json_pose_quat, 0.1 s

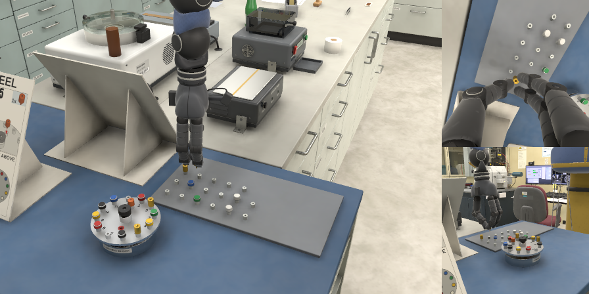R 823 -125 76, -2 10 -100, -21 97 10, 1, tips 0 -14 177, 15 13 179, -15 8 177. Base. Camera 491 667 659, 27 -79 -55, -95 -32 0
{"arm": {"position": [0.823, -0.125, 0.076], "rotation": [0.004, 0.108, -0.993, -0.048], "gripper": 0.001, "thumb": [0.000, -0.014, 0.177], "index": [0.015, 0.013, 0.179], "middle": [-0.015, 0.008, 0.177]}, "base": [0.000, 0.000, 0.000]}

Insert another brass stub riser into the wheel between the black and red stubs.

{"arm": {"position": [0.837, -0.078, 0.101], "rotation": [0.003, 0.082, -0.995, -0.049], "gripper": 0.000, "thumb": [0.000, -0.011, 0.176], "index": [0.015, 0.009, 0.177]}}
